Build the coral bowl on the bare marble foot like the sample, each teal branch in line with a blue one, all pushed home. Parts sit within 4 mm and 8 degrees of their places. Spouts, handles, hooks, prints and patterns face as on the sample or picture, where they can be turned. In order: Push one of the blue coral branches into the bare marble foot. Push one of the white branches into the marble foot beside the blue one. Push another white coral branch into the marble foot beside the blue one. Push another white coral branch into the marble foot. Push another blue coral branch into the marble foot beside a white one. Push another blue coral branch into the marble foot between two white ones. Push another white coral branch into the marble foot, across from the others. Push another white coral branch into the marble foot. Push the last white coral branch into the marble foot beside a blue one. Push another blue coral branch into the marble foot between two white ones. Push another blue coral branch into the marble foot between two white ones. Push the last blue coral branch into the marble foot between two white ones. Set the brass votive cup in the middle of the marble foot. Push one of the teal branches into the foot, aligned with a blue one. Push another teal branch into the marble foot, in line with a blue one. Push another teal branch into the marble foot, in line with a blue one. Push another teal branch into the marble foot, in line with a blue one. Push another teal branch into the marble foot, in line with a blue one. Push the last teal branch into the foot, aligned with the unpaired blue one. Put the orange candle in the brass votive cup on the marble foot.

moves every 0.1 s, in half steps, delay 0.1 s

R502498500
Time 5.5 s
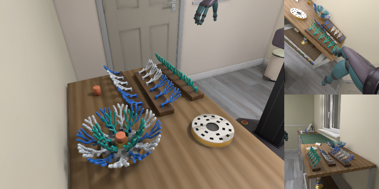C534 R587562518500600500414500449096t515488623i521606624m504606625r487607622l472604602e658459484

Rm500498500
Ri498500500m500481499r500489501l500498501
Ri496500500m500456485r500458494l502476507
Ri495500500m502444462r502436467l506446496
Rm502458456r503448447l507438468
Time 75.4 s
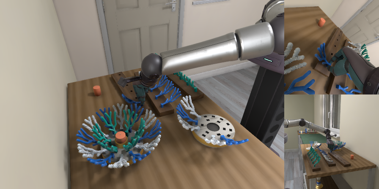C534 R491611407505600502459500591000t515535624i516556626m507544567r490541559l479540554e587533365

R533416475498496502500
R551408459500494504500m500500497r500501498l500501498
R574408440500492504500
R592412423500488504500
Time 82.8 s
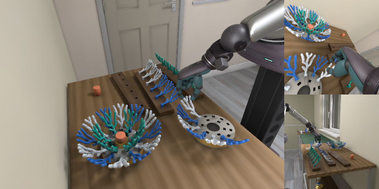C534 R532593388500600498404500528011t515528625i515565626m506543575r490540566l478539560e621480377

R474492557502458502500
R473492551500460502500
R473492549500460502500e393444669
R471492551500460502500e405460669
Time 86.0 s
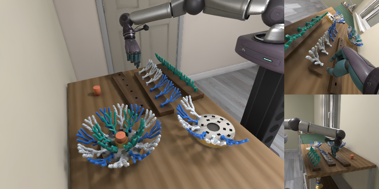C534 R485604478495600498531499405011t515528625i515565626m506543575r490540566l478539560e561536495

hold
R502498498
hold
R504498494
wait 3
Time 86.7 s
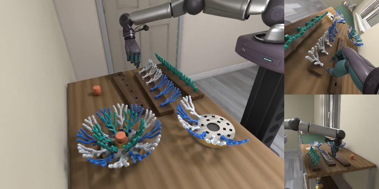C534 R485604478495600498531500405011t515528625i515565626m506543575r490540566l478539560e561535495

hold
R504504500
R508512502
R514526504
R518538507
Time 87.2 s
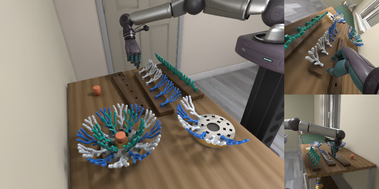C534 R485605478496600498531500405011t515528625i515565626m506543575r490540566l478539560e561536496

R518544507500500502500e512526518
R516544506t500506500i500494500
R512538502
R508528500t500506500i501493500
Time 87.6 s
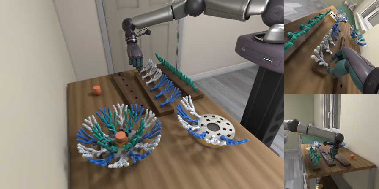C534 R488612479495600498531500405008t515530625i515562626m506543575r490540566l478539560e563540498

Rt500505500i501493500
Rt500505500i501493500
Rt500503499i500496498
Rt501508497i502491496m500500498r500500499l500500499
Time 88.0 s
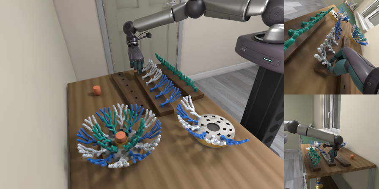C534 R488615479495600498531500405001t515534625i516557627m506543575r490540566l478539560e563540498

Rt501513495i502486494m500500497r500500497l501500497
R502502500t502515495i503485494m500500497
R502500500m500500497r500500497
R502494500m500500497r500500497l501501497
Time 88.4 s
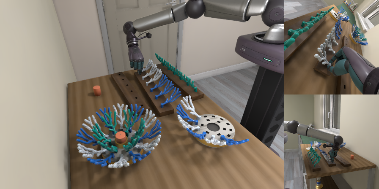C534 R488615479495600498531500405000t515536624i516556626m506544572r490540563l479539557e563541498

R502486500m500500497
R502470500m500500497r500500497
R504454498m500500497r500501497l500500498
R510440488
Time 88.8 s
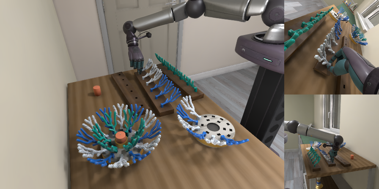C534 R488613479495600498531500405000t515535624i517556626m506544568r490540560l479540554e564539499

R519430475m500500497r500501497l500500498
R537426451500500498500
R556424430500502498500m500500497r500501498l500501499
R575426404e557424540
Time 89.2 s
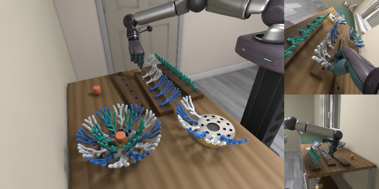C534 R491603475495600498531500405000t515535624i517556626m506544565r490541557l479540552e568530503

R589428386500504496500e559426536
R599432373500504496500m500501499r499502499l500501499e557428528
R604438367500506494500e551430519
R608450363500506494500e542436511
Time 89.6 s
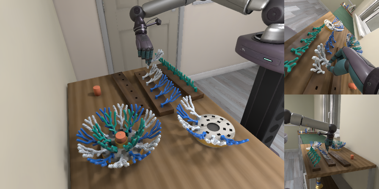C534 R504592458496600499529500404000t515535624i517556626m506544563r490543556l478541551e577518508

R610462361500506494500
R610478359498506494500
R610488357498508494500
R612494355498508492500t503514495
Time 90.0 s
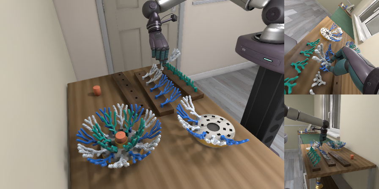C534 R521586436499600499526500403000t515535624i517556626m506545563r490543555l478542551e581508507

R612498357498508492500
R610504361500508492500
R606512365500508494500e471466455
R601524373498506494500
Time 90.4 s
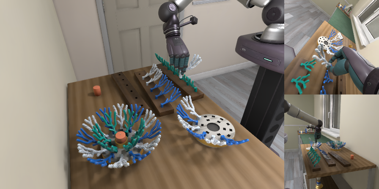C534 R538586414503600499521499402000t516536624i517556626m506545563r490543555l478542551e579501501

R595536381498506496500
R589550389
R585558394498504498500
R581564398
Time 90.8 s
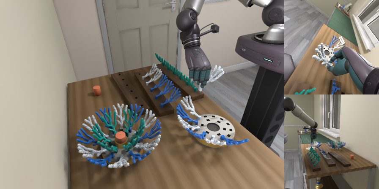C534 R552592395506600499518498402000t516536624i517556626m506545563r490543555l478542551e570498491

R579564400498502498500
R573560408
R566552418
R552540439500502500500
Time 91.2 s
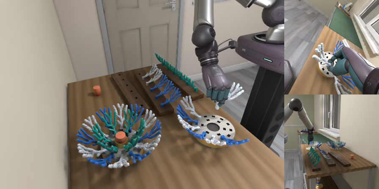C534 R564602379507600498517497402000t516536624i517556626m506545563r490543556l478542551e560497474

R539528455
R523516475
hold
hold
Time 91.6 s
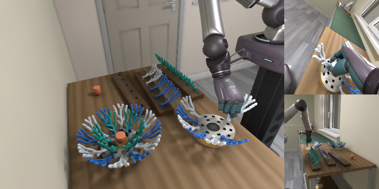C534 R570607372507600499516497401000t516536624i517556626m506545563r490543556l478542551e557496464

R502500500
hold
hold
Rt504514495
hold
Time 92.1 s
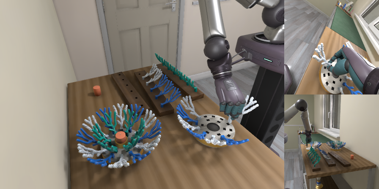C534 R570607372507600498516497401000t516536624i517556626m506545563r490543556l478542551e557496464

R502500502
hold
hold
R500500504500496502500
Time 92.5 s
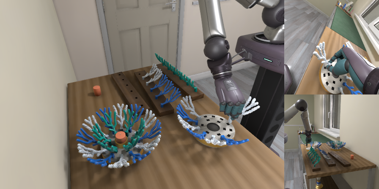C534 R570607372507600498516497401000t518536624i517556626m506545563r490543556l478542551e557496464

R500502504498492504500
R498506504498490506500t501514495
R500510504498488506500
R500512502
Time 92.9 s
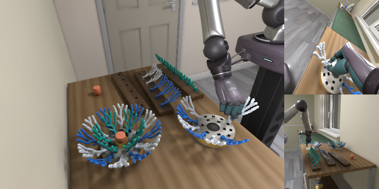C534 R569608373505600498521497402000t517536624i517556626m506545563r490543556l478542551e556498465

R500512502
R500512502500496502500
R502512502
R502510500
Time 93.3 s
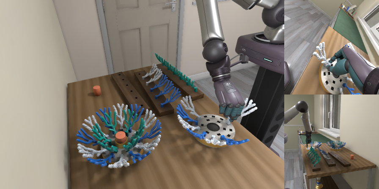C534 R569610373503600498524497403000t517536624i517556626m506545563r490543556l478542551e555500464

R502508500
hold
hold
hold
R500508502t502520493i503479491r500500501
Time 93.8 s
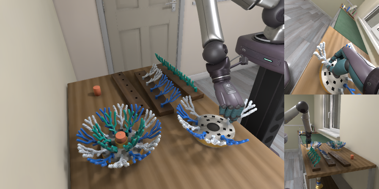C534 R569611373503600498524497403000t517536624i517556626m506545563r490543556l478542551e555500464

R500512502t502524490i503475488
R500520504
R502528504t502524490
R502534504i504475488r500500499
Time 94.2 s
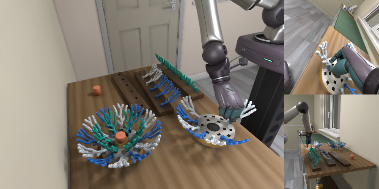C534 R569612373503600498524497403000t517537624i517556626m506545563r490543556l478542551e554501463

R504538504500500500500
R504540504
R502538502
hold
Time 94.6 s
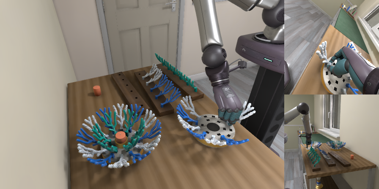C534 R569615373503600497524497403000t517536624i517556625m506545563r490543556l478542551e553503462

hold
hold
R500514504
R500498504t501518493i503481492
R500496504t500506498i501493498
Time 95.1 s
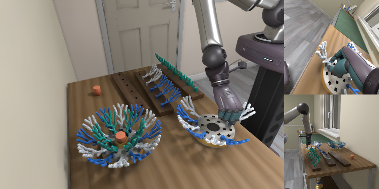C534 R569615373503600497524497403000t517536624i517556625m506545563r490543556l478542551e553503463

R502496504t500499500i500501500
Rt500497500i500503500
R502498502t500497500
hold
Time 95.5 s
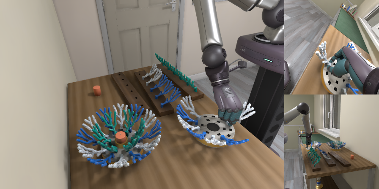C534 R569615373503600498524497403003t517534624i516559626m506545563r490543556l478542551e553502463

Rt500499500
hold
Rt500501500
hold
Rt499500500i499502499m500499503r500498502l500499502
Rt499499501i499502500m500500504r500499504l500499503
Rt499498501m500497506r500498507l501497504
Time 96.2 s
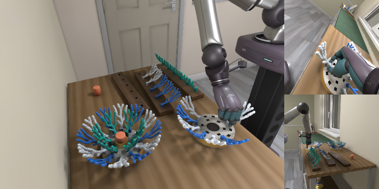C534 R569615373503600498524497403004t516533624i516560625m506544564r490542557l478541552e553502463

Rm500499506l501499505
Rt499499500m500500504r500500504
Rm500501504r500500502l500500503
R502492502m500501503r500500502l501499502
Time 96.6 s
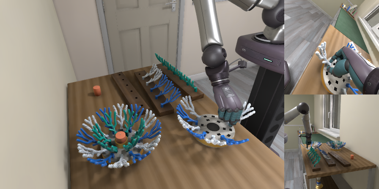C534 R569615373503600498524497403006t515532624i516562626m506543571r490541563l478540557e553502463

R500482502l500500502
R494468510m500500502r500500502
R483456522t500497500i499503500r500499501l500500501
R465442541
